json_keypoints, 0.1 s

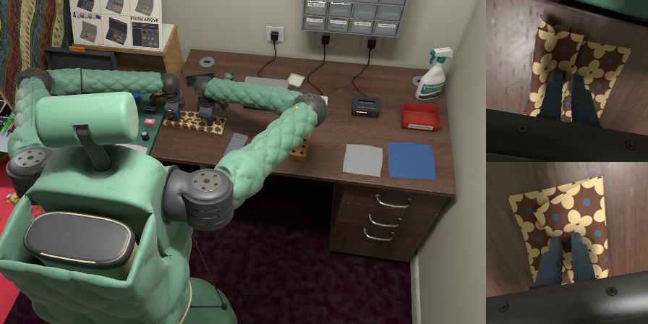R 757 -36 189, 0 0 -100, -100 0 0, 12. L 759 114 189, 0 -1 -100, 100 0 0, 12. Base. Camera -483 -491 1673, 57 15 -81, 19 -98 -5
{"right": {"points": [757.5, -35.5, 308.8, 773.0, -35.5, 188.7, 740.7, -35.7, 188.8]}, "left": {"points": [759.8, 115.3, 308.8, 775.0, 114.5, 188.8, 743.4, 114.4, 188.9]}, "base": [0.0, 0.0, 0.000]}

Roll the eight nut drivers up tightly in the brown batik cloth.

{"right": {"points": [761.1, -34.9, 308.2, 776.9, -35.0, 188.2, 744.6, -35.1, 188.3]}, "left": {"points": [763.4, 115.8, 308.2, 778.9, 115.1, 188.1, 747.2, 115.0, 188.3]}}
